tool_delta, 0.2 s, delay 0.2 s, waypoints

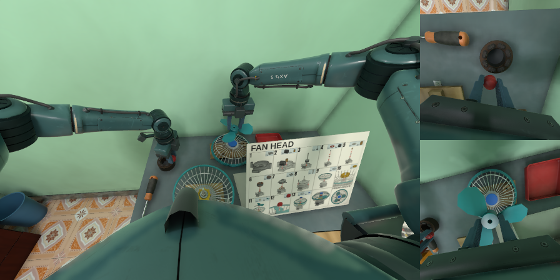R 102 396 437, 1 100 1, 100 -1 7, 37. L -165 506 353, 0 100 0, 20 0 98, 26. Base. Head -8 48. Camera 1369, 0 74 67, 100 0 0

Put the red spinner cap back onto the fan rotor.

R422454491500500501464 L520499489500500499474 B500500500
